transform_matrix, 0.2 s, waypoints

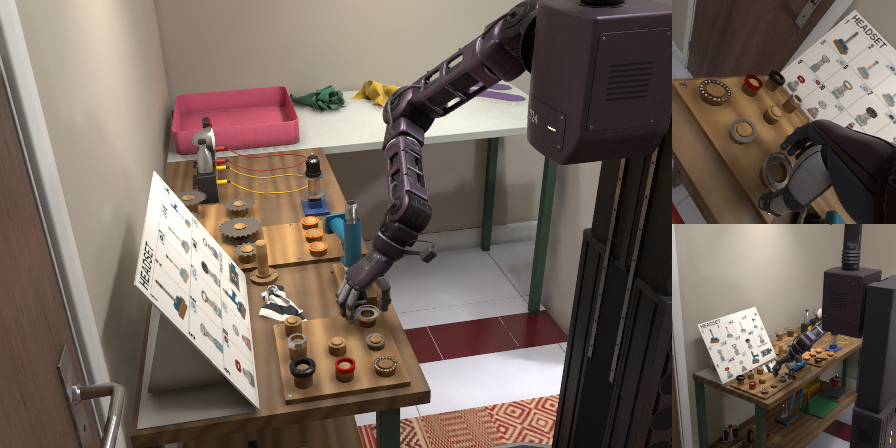R 388 -88 840, -1 0 -100, 97 25 -1, 58, tips 13 4 104, 18 74 105, 3 75 105, -10 75 102, -23 76 91. Base. Camera 611 913 1557, -15 -88 -46, -98 19 -4
matrix: -0.248 0.969 -0.006 0.388 0.969 0.248 0.000 -0.088 0.001 -0.006 -1.000 0.840; gripper: 0.058; thumb: 0.013 0.004 0.104; index: 0.018 0.074 0.105; middle: 0.003 0.075 0.105; ring: -0.010 0.075 0.102; little: -0.023 0.076 0.091
base: 0.000 0.000 0.000

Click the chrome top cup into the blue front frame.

matrix: -0.248 0.969 -0.006 0.388 0.969 0.248 -0.001 -0.088 0.001 -0.006 -1.000 0.840; gripper: 0.040; thumb: 0.013 0.013 0.104; index: 0.018 0.064 0.105; middle: 0.003 0.066 0.105; ring: -0.010 0.066 0.102; little: -0.023 0.071 0.091
